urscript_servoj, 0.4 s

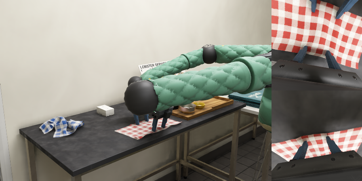R joints 89 -10 -107 67 -71 78 -108, 701 355 16, -24 -1 -97, 3 -100 0, 62. L joints 76 74 -96 133 61 -73 66, 576 352 16, 24 1 -97, 3 -100 0, 62. Torso joints 676. Base. Camera -408 1362 583, 73 -63 -25, -66 -75 -1
servoj([1.5582, -0.1830, -1.8683, 1.1684, -1.2332, 1.3580, -1.8907]) # right
rq_move(110) # right
servoj([1.3341, 1.2934, -1.6715, 2.3241, 1.0583, -1.2745, 1.1509]) # left
rq_move(110) # left
set_torso([0.676])
set_base([0.000, 0.000, 0.0000])

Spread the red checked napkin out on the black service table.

servoj([1.5566, -0.1851, -1.8683, 1.1598, -1.2333, 1.3602, -1.8964]) # right
rq_move(107) # right
servoj([1.3334, 1.2887, -1.6701, 2.3159, 1.0609, -1.2720, 1.1474]) # left
rq_move(108) # left
